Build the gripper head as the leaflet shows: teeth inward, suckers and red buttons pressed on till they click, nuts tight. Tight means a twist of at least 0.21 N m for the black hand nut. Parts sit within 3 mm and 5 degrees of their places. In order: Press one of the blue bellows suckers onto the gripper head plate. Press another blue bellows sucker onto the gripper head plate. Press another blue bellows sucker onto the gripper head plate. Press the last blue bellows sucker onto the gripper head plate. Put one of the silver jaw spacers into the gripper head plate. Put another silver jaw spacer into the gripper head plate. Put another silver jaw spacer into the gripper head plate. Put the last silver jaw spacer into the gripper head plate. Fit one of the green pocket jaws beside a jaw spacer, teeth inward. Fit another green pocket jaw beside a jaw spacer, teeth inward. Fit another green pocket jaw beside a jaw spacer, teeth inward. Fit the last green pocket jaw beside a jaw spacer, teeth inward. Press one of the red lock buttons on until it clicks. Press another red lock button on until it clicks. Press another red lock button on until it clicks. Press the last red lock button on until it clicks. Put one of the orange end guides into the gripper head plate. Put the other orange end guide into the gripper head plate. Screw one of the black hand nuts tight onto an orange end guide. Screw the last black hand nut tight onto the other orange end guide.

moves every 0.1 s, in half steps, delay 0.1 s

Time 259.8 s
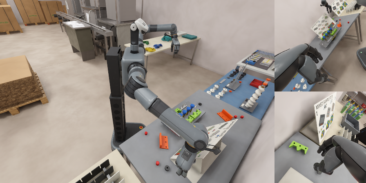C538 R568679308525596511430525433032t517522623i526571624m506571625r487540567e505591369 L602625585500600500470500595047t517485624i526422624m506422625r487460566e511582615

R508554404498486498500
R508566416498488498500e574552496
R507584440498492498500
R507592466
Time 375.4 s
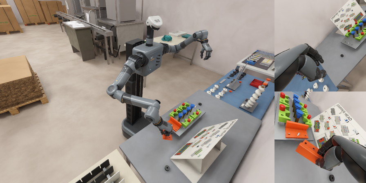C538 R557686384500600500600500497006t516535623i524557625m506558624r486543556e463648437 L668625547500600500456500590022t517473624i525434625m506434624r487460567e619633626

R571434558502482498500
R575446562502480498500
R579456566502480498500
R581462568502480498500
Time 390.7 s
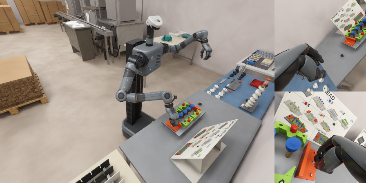C538 R575700408504600496542495409022t516527623i525566625m506564624r486543557e475668448 L668625547500600500456500590022t517473624i525434625m506434624r487460567e619633626

R498520504
R500514502
R500512500498500500500
R500512500
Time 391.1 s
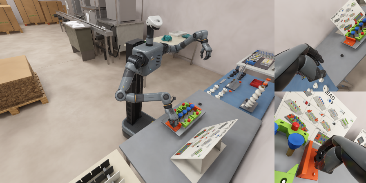C538 R575702408505600493542492409022t516527623i525566625m506564624r486543557e474668450 L668625547500600500456500590022t517473624i525434625m506434624r487460567e619633626

hold
R502504498
hold
hold
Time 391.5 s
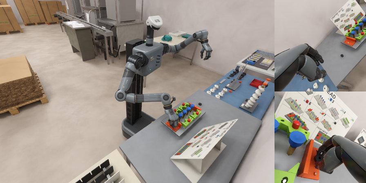C538 R575704408505600493542492409022t516527623i525566625m506564624r486543557e474669450 L668625547500600500456500590022t517473624i525434625m506434624r487460567e619633626

R500502498
R500506498
Re498496496
hold
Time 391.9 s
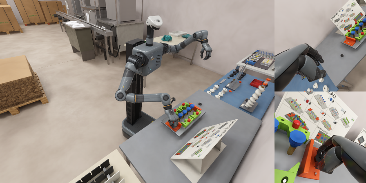C538 R575705408505600493542492409022t516527623i525566625m506564624r486543557e473668450 L668625547500600500456500590022t517473624i525434625m506434624r487460567e619633626

hold
R504502492502504500500t502518495i499489497m500492497
R506502486502506502500t501506499i500496499m500497499
R506504482502506502500t500501500i500501500m500501500
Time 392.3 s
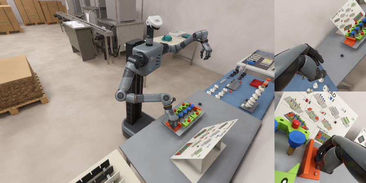C538 R575705408504600495539494408024t516523624i525564624m506562624r486543557e475668449 L668625548500600500456500590022t517473624i525434625m506434624r487460567e619633626

R506504478504506502500t501501499i500503500m500503500
R507506476504508502500t501503499i500505500m500504500
R505506474504508502500t501505499i500505500m500504500
R507504476502508502500t502505499i501507500m500507500r500499502
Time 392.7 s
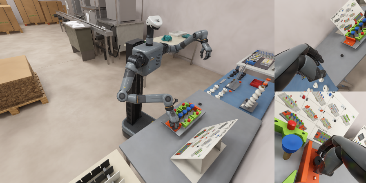C538 R576705404502600498535498406041t515510624i526569625m506567624r486543557e478669448 L668625548500600500456500590022t517473624i525434625m506434624r487460567e619633626

R507504476502508502500t502504499i501510500m500512500r500499505
R507506474504506502500t503501500i501514500m500516501r500499505
R509506474504506502500t503498500i502516500m500518500r500499505
R517504476t504495500i502517500m500518500r500499505
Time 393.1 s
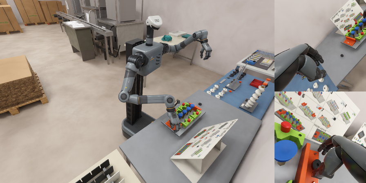C538 R577705402500600501531501405067t515500623i527583625m506583625r487542562e482669447 L668625548500600500456500590022t517473624i525434625m506434624r487460567e619633626

R529504477t504494501i501514500m500515500r500499504
R531504475r500499503
R525504473
R509502472t500508502
